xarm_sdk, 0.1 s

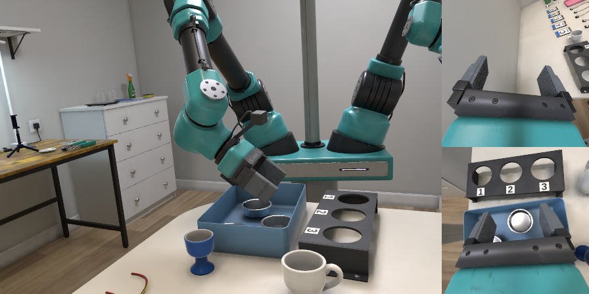R 646 -82 103, 8 78 -62, 99 -10 0, 82. L 509 318 322, 98 -7 -17, -16 -82 -56, 94. Camera 1321 -6 328, -95 -24 -21, -23 97 -9
right.set_servo_cartesian([646.1, -82.0, 103.0, -179.5, -51.6, 83.7])
right.set_gripper_position(741)
left.set_servo_cartesian([509.1, 318.2, 322.2, -107.3, -54.4, -79.8])
left.set_gripper_position(850)

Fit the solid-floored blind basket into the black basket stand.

right.set_servo_cartesian([647.2, -81.1, 96.0, -179.6, -51.6, 83.7])
